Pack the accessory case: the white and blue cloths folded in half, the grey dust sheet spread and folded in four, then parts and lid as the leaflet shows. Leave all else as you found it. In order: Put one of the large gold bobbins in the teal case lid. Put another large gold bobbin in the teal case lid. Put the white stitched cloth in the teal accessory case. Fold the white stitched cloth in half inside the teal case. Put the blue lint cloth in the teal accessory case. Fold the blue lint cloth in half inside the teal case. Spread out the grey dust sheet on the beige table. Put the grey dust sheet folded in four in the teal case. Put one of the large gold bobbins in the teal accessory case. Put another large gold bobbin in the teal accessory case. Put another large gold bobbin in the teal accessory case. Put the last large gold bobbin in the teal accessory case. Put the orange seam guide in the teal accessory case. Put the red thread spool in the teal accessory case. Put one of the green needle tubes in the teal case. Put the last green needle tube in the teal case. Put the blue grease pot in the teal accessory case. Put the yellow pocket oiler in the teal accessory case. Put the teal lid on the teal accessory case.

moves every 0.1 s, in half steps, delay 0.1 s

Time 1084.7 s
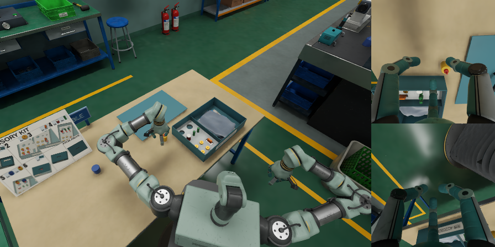C550 R627729352500600501403500523027t500479646i519511647m481511647e682687312 L474732411501600502403500524060t500538647i533481647m467481647e421694369

L376506436502474499500
L376508436502474499500
L376508436502474499500
L378508438500474500500
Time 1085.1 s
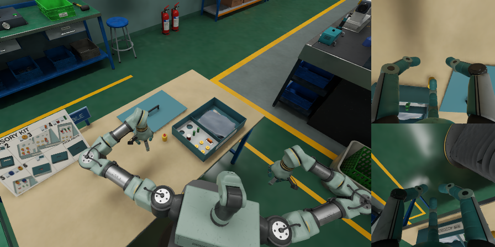C550 R627729352500600501403500523027t500479646i519511647m481511647e682687312 L453734401501600502400501509060t500538647i533481647m467481647e407695349

L378506438500474500500
L378506438500474500500
L376506439502474499500
L376506439502474499500
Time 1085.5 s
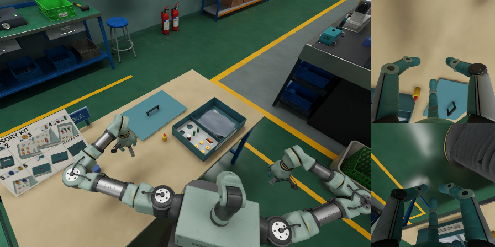C550 R627729352500600501403500523027t500479646i519511647m481511647e682687312 L432736392501600503400502494060t500538647i533481647m467481647e400693329

L378508438502474499500
L383512439500476500500
L388514443501478502500
L401522452501482502500
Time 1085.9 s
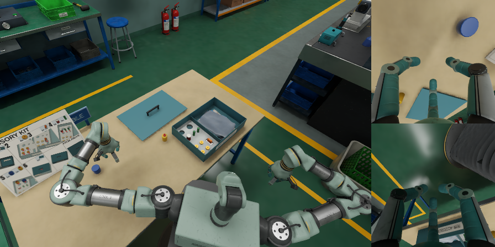C550 R627729352500600501403500523027t500479646i519511647m481511647e682687312 L411738382502600504402503479060t500538647i533481647m467481647e398690312

L412530459501484502500
L425536465500488500500
L435538468500490500500e501512476
L446532475500492500500
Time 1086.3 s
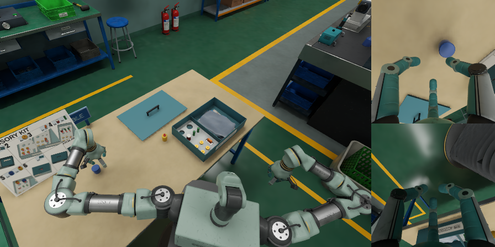C550 R627729352500600501403500523027t500479646i519511647m481511647e682687312 L395743376502600504405503469060t500538647i533481647m467481647e398689303

L459526481501494502500
L474516488
L486508493
L495500496500498500500
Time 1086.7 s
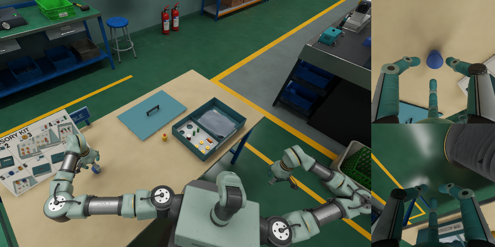C550 R627729352500600501403500523027t500479646i519511647m481511647e682687312 L387748372502600504406503466060t500538647i533481647m467481647e398691301

hold
hold
hold
hold
hold
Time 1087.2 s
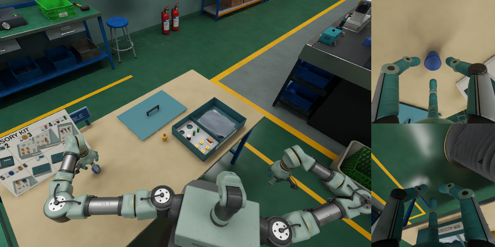C550 R627729352500600501403500523027t500479646i519511647m481511647e682687312 L386748372502600504406503465060t500538647i533481647m467481647e398691301

L503496498
L506494498
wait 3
L501500497t500499500m501500500
L501506497t500496499i495503499m505503499
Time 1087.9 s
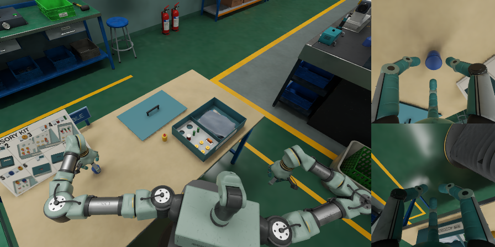C550 R627729352500600501403500523027t500479646i519511647m481511647e682687312 L387748372502600504406503465060t500538647i533481647m467481647e398691301

L502516499t500499500i500501500m501500500
L502524499i500501500
L502528499
L502528499m499500500
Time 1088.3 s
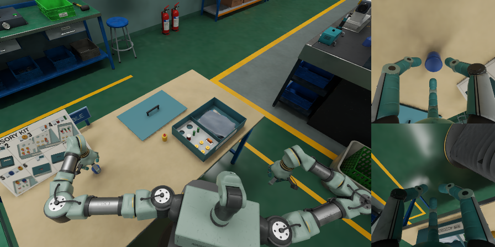C550 R627729352500600501403500523027t500479646i519511647m481511647e682687312 L387751372502600504406503465056t500536647i532482646m469482646e398691301

L502524499
L502518499
L501512497
L501506497
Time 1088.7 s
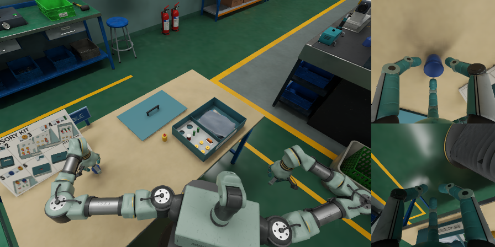C550 R627729352500600501403500523027t500479646i519511647m481511647e682687312 L387755372502600504406503465057t500536647i532482646m469482647e398692301

L501502497
hold
hold
hold
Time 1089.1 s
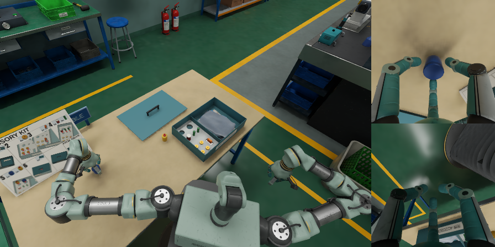C550 R627729352500600501403500523027t500479646i519511647m481511647e682687312 L386757372502600504406503465057t500536647i532482646m468482647e398693301

Lt500495500i496502500m504502500
hold
Lt500495500i496502500m504502500
Lt500495500i496502500m504502500
Lt500495500i496502500m504502500
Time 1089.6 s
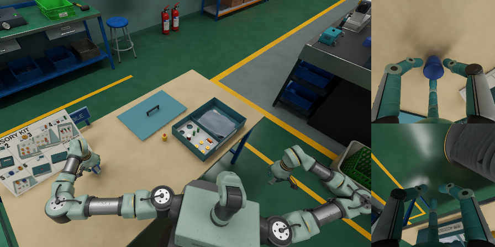C550 R627729352500600501403500523027t500479646i519511647m481511647e682687312 L386757372502600504406503465047t500531647i528484646m472484647e398693301

Lt500495500i496502500m504502500
Lt500499500i496502500m500501500
Lt500499499i500499500m501501499
Lt500495498i496502498m505504498
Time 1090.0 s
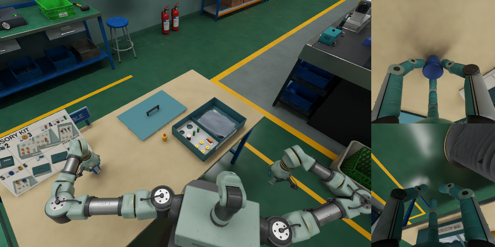C550 R627729352500600501403500523027t500479646i519511647m481511647e682687312 L386757372502600504406503465041t500528647i524486647m474485647e398693301

Lt500494498i495503498m508504498
Lt500494498i494504498m508504498
Lt500494498i493504498m508505497
Lt500493498m508506497
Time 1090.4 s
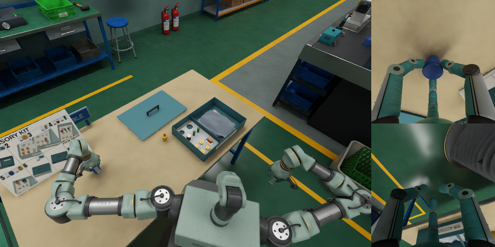C550 R627729352500600501403500523027t500479646i519511647m481511647e682687312 L386757372502600504406503465039t500527646i524486646m475485647e398693301

Li492504497
hold
Lt500496498i495503498m506504498
Lt500495499
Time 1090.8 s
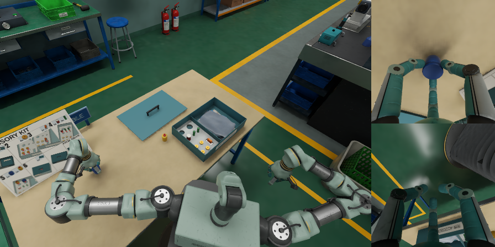C550 R627729352500600501403500523027t500479646i519511647m481511647e682687312 L386757372502600504406503465039t500526646i524486646m475485646e398693301

hold
L502494499t500494498i494503498
L502488499t500495498i495502498
L502482499
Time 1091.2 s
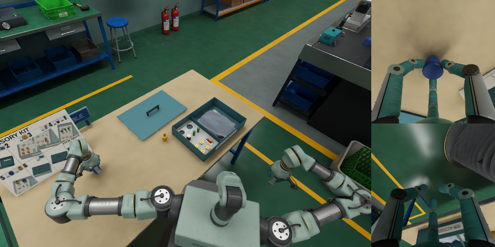C550 R627729352500600501403500523027t500479646i519511647m481511647e682687312 L386757372502600504406503465039t500526647i524486646m475485646e398693301

L503474498
L507468500i495503499
L519458504
L535450511e499494510
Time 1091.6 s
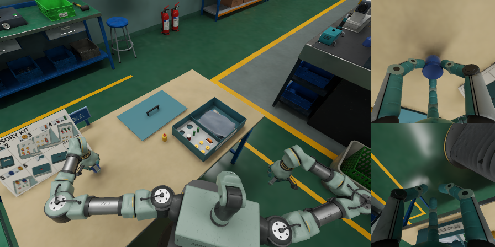C550 R627729352500600501403500523027t500479646i519511647m481511647e682687312 L387753373502600504406503465039t500526647i524486646m475485646e398692301

L551442517e499496513
L562436522
L573438529
L584444534
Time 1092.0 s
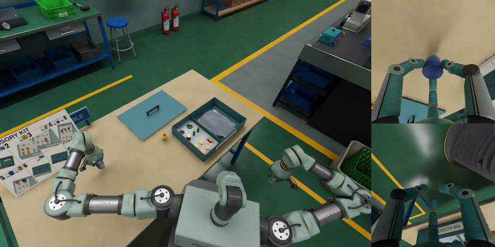C550 R627729352500600501403500523027t500479646i519511647m481511647e682687312 L395744376501600504406503465039t500526647i524486646m475485646e398691302

L598456542
L609468552
L618476558
L621482560
